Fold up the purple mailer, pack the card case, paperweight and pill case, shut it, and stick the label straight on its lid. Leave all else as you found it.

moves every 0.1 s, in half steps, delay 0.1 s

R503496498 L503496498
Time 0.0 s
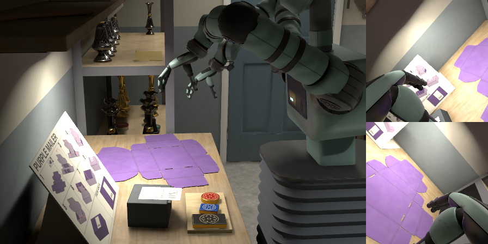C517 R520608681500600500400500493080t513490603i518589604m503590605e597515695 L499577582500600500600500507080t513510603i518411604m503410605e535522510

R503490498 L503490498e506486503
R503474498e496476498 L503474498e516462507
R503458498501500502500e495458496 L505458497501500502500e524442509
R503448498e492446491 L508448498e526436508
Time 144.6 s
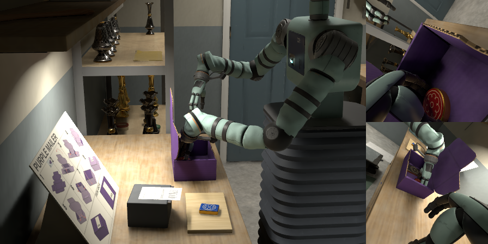C517 R516626699500600500454500411055t513505605i518573605m503573605e582598762 L501656639476597496519500402062t513498604i518421605m503425606e573612577

L504410494500496500500t499497500i500504500
L508392494500494500500t500499500i500505500m500501500
L510398495500492500500
L508436496
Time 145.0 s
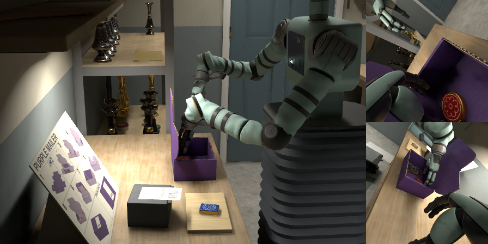C517 R516626699500600500454500411055t513505605i518573605m503573605e582598762 L502641638476597495521500402059t512496604i518423605m503425606e571610573

L504476498i500501500
hold
hold
L519490445502494492500m500499500
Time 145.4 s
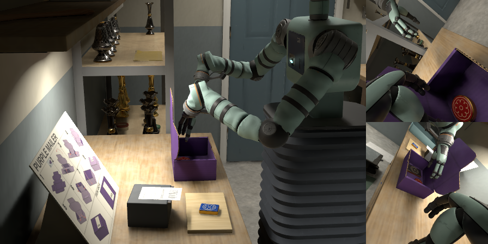C517 R516626699500600500454500411055t513505605i518573605m503573605e582598762 L502633638476597494524500403058t513496604i518425605m503426606e569608571

L534482390505490486500e541502422
L542482368507488486500
L542484366505488484500
L540484368503492484500e549474413
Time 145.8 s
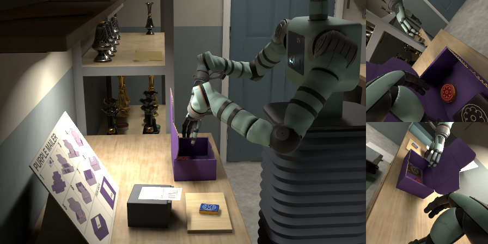C517 R516626699500600500454500411055t513505605i518573605m503573605e582598762 L510630616485599497531502405058t513496604i518425605m503425606e580607552

L534486370503498486500e551470421
L526490367503512490500e542464430
L518494365500526492500e530458440
L514496365498534496500e515456451
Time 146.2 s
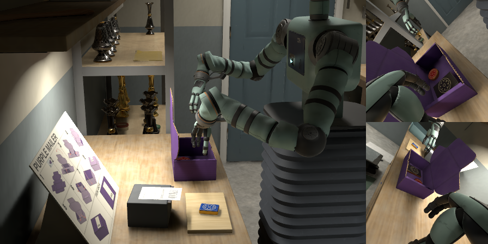C517 R516626699500600500454500411055t513505605i518573605m503573605e582598762 L517628587493600499527501404058t513496604i518425605m503425606e590599537

L510498362498538498500e504456460
L508500362498540498500e492456467
L508506368498540498500e483458477
L506538394498532500500
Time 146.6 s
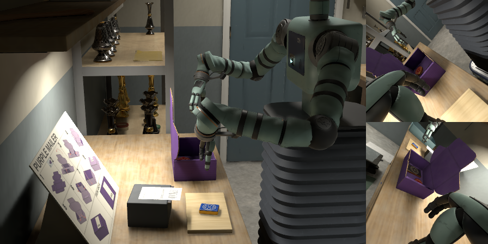C517 R516626698500600500454500411055t513505605i518573605m503573605e582598762 L519629557494600501499501400058t513496604i518425605m503425606e590590530

L506566426498522500500
L506550462498512500500
hold
hold
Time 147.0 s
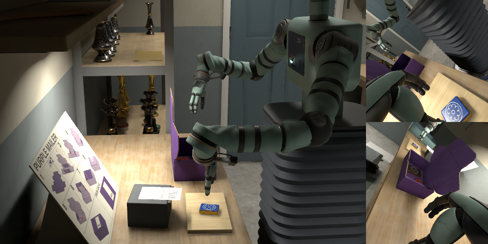C517 R516626698500600500454500411055t513505605i518573605m503573605e582598762 L520639544494600502484501401058t513496604i518425605m503425606e587591532

hold
L504528500
L504558500
L502554502
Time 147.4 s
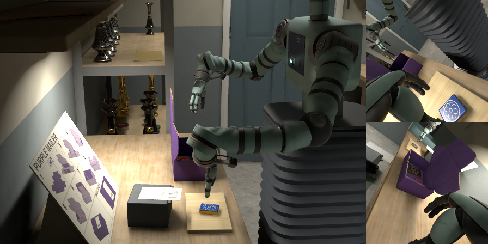C517 R517626699500600500454500411055t513505605i518573605m503573605e582598762 L521643544495600501485501401058t513496604i518425605m503425606e587594534

L502538502
L502530500
L504526500
L502514500
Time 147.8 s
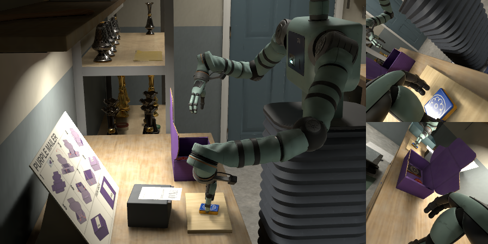C517 R516626698500600500454500411055t513505605i518573605m503573605e582598762 L520652544495600502484501401058t513496604i518425605m503425606e586596537

L502502502
hold
hold
Lt500496500i500504500m500503500
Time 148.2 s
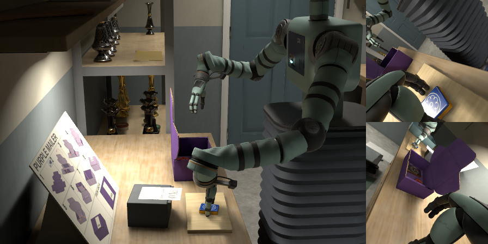C517 R516626699500600500454500411055t513505605i518573605m503573605e582598762 L521654544494600501485500401058t513496604i518425605m503425606e585597537

L502498500t500494500i500506500m500505500
Li500506500
Lt500495500i500506500m500505500
Lt500495500i500506500m500505500
Lm500505500
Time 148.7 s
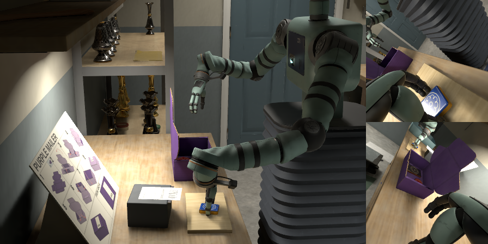C517 R516626699500600500454500411055t513505605i518573605m503573605e582598762 L521654544494600501485500401048t513491604i518431605m503429606e585597537

Lt500496500i500505500m500505500
Lt500496500i500505500m500506500
Lt500496500i500505500m500506500
Lt499500500i499500500m500501500
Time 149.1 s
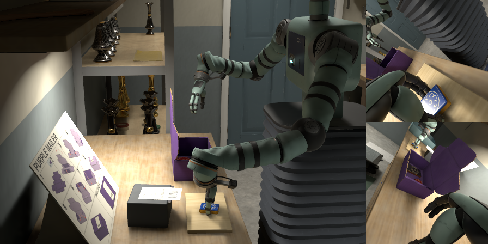C517 R516626699500600500454500411055t513505605i518573605m503573605e582598762 L521654544494600501485500401040t513488604i518435605m503435606e585597537

Lt501484497i499509498m500505498
Lt502469491i499519495m500510496
Lt504459484i500526492m500514495
Li500525492
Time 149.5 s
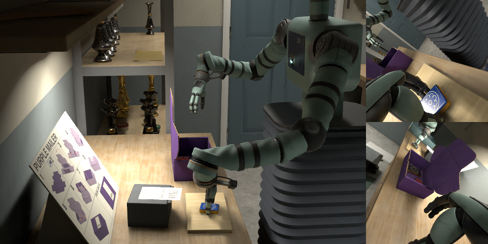C517 R516626698500600500454500411055t513505605i518573605m503573605e582598762 L521654544494600501485500401036t513485604i518437605m503436605e585597537

Lt504460484i499527491m501516495
hold
hold
hold
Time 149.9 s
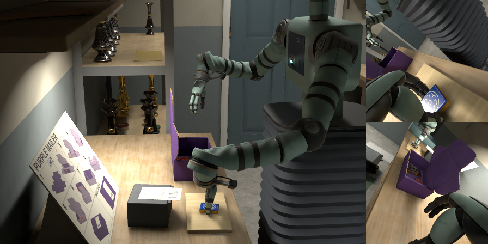C517 R516626699500600500454500411055t513505605i518573605m503573605e582598762 L521654544494600501484500401035t513485604i515437605m503437605e585597537

hold
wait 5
L502484500
L502464500
L500428500
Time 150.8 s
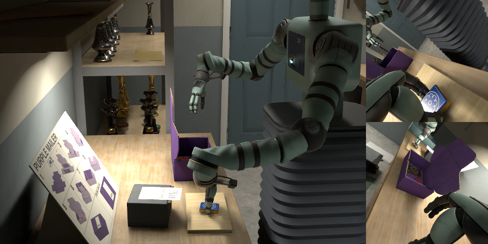C517 R516626698500600500454500411055t513505605i518573605m503573605e582598762 L521652544494600501484500401035t513485604i515437605m503437605e586596536

L500396504
L500394528500492500500t503460483
L499412558502482500500
L497446588502474500500e512508501
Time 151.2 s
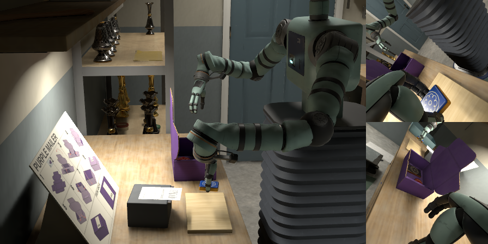C517 R516626698500600500454500411055t513505605i518573605m503573605e582598762 L520635547494600500487499401035t513485604i515437605m503437605e589590530

L496478610502468500500e509532519
L495492620502464500500e504538526
L495496622504464500500e498538532
L495496622504466500500e492538538
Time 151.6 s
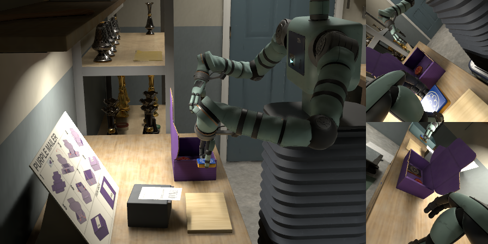C517 R516626699500600500454500411055t513505605i518573605m503573605e582598762 L518628572494600498514499401035t513485604i515437605m503437605e591596534

L495498622502470502500t502460483i502527491m500514496e483538543
L497500622502480502500e473534549
L499502620502490500500e465530556
L499504620502500500500i499526491m501515495e458526564
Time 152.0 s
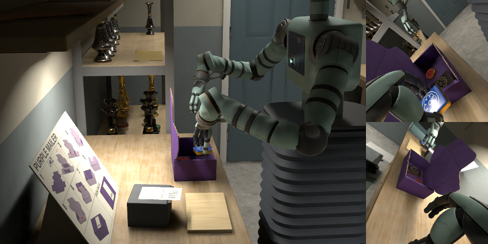C517 R516626699500600500454500411055t513505605i518573605m503573605e582598762 L517628598494600498532500405035t511485604i519438605m503436605e585603544

L501508620502510500500e454522567
L501510620500514500500e454518573
L501514618500514502500e457516578
L502532606500514502500e474518577
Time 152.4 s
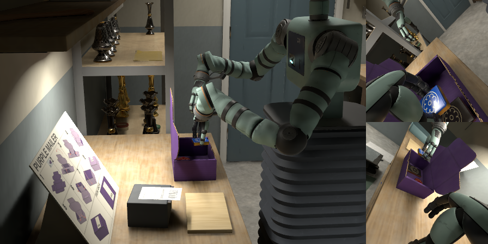C517 R516626699500600500454500411055t513505605i518573605m503573605e582598762 L516630621495600498526500404035t509485604i519438605m504436606e577607556

L503558586500510500500e492524572
L503586552502506500500t507460484i498525492m500517495e515528555
L503600518e528528536
L504574500t508460484
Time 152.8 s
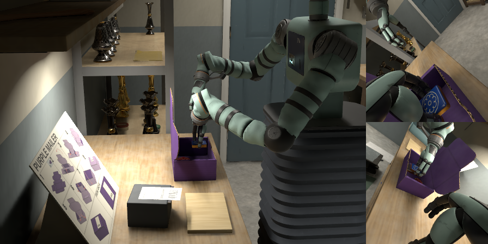C517 R516626699500600500454500411055t513505605i518573605m503573605e582598762 L516643640495600499519500402035t509485604i519438605m504436606e574611570

L502538496
L502522498500500502500
L502518500
Lt507460483
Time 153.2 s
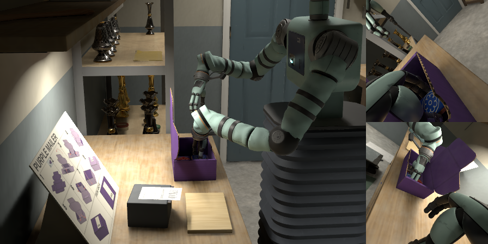C517 R516626699500600500454500411055t513505605i518573605m503573605e582598762 L516656640495600499519500402035t511485604i519438605m504436606e578614574

L502500498
hold
hold
Lt502478495i499513497m500508498
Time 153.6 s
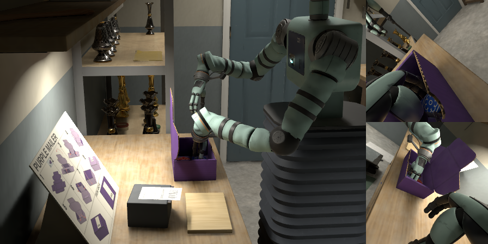C517 R516626699500600500454500411055t513505605i518573605m503573605e582598762 L516656640494600499519500402035t513485604i519438605m504437606e578614574

Lt499500500i500501500m500500501
Lt499501500i500499500m500499500
Lt500501500i500498500m500498500
Lt500500499i500498500m500497500
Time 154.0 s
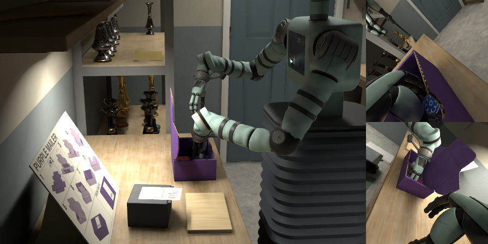C517 R516626699500600500454500411055t513505605i518573605m503573605e582598762 L516656640494600499519500402040t513489605i519436605m504435606e578614573

Lt500501499i500497500m500496500
Lt500506499i500491500m500492499
Lt500505500i499490500m500491499
Lt500502500i499490500
Lt500498501i498492500m499500500
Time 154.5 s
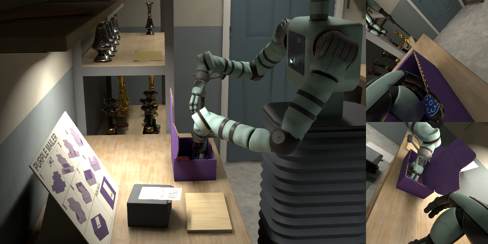C517 R516626699500600500454500411055t513505605i518573605m503573605e582598762 L516656640494600499519500402052t513493604i519430605m504428605e578614573

Lm500504501
hold
L500474498t500498500i500501500m500502500
L498430494500498500500i501505500m500502500
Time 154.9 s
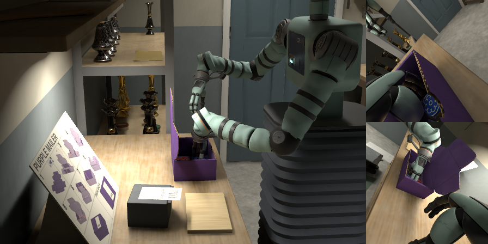C517 R516626699500600500454500411055t513505605i518573605m503573605e582598762 L516656640495600499519500402052t513491605i517424605m504430606e577614573

L496398494500496500500
L496388494500492500500i501506500e467472482
L496412496500492500500t500490499i500506500m500504499e473478490
L498458498t501478496i499513499m500508498
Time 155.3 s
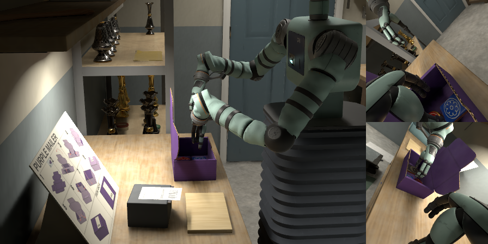C517 R516626699500600500454500411055t513505605i518573605m503573605e582598762 L515635639494600499523500403047t513490604i518430605m503431605e572609569

L500488498t500501500i500501500m500499500
Lt500508501m500497501
hold
hold
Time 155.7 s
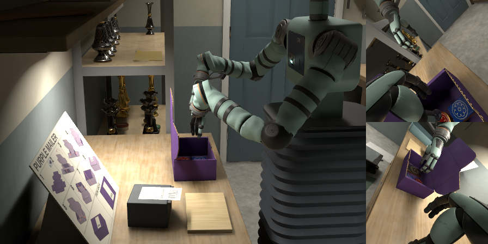C517 R516626699500600500454500411055t513505605i518573605m503573605e582598762 L514633639495600499524500403040t513486604i518433605m503432605e571608569

hold
hold
L502498498
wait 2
L523484455500496498500t500502500i500498500m500498500
L543470412500490498500t500505500i500495500m500495500
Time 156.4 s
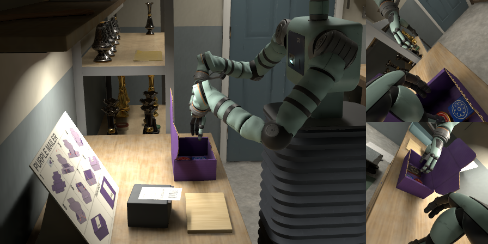C517 R516626699500600500454500411055t513505605i518573605m503573605e582598762 L515632638495600499524500403045t513490605i518432605m503431606e573608565

L550468397502488498500e553494413
L550468395502490496500e557488417
L550468397500490496500e559478419
L550468399500488496500e565472420
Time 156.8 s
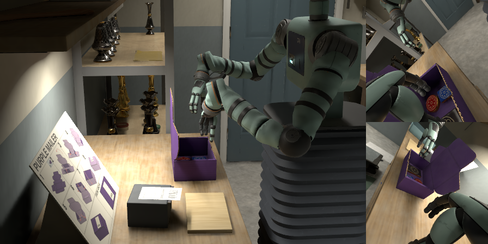C517 R517626699500600500454500411055t513505605i518573605m503573605e582598762 L526625616496600500532501405054t513494605i518427605m503427606e586606546

L550468399500488496500e569466424
L550468399500490496500e572460428
L550468399500490494500e578454434
L546470404500490494500e575454446
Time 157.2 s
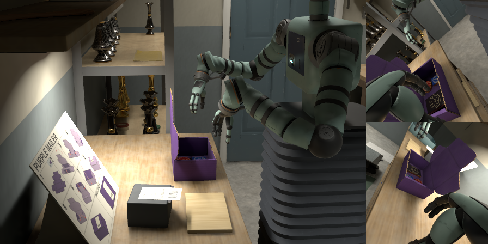C517 R516626699500600500454500411055t513505605i518573605m503573605e582598762 L537619594498600500540501409055t513494605i518427605m503427606e603598531

L529480442
L511494481498498498500
L502498498
hold
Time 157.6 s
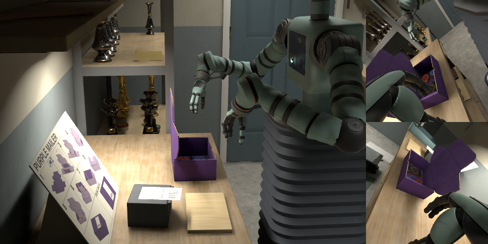C517 R517626698500600500454500411055t513505605i518573605m503573605e582598762 L542616584500600500544500410055t513494605i518427605m503427606e609594527

hold
hold
hold
L504498500
